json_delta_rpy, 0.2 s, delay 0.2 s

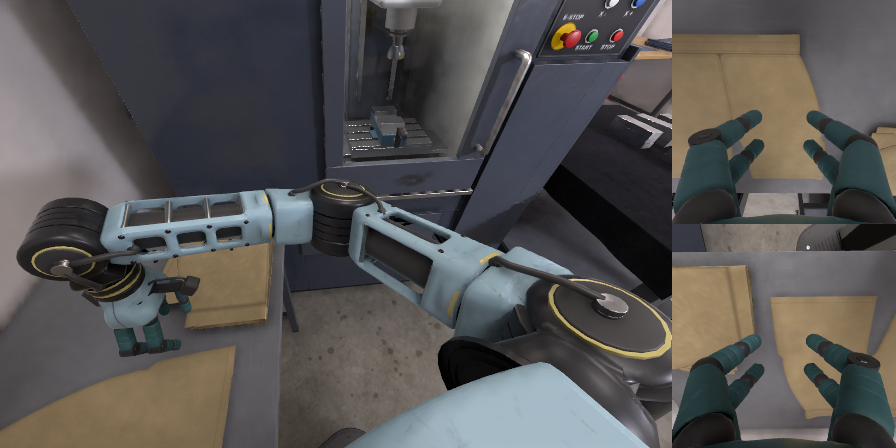R 428 83 415, 0 0 -100, -88 47 0, 46, tips 19 -31 131, 19 31 131, -19 31 131, -19 -31 131. L 461 400 416, 0 0 -100, 88 -47 0, 46, tips 19 31 131, 19 -31 131, -19 -31 131, -19 31 131. Base. Head -34 46. Camera 120 -44 847, 57 -40 -72, -57 -82 0

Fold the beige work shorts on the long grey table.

{"right": {"position": {"x": 0.6, "y": -0.4, "z": -17.3}}, "left": {"position": {"x": 0.5, "y": -0.3, "z": -17.8}, "grip": 0.42}}
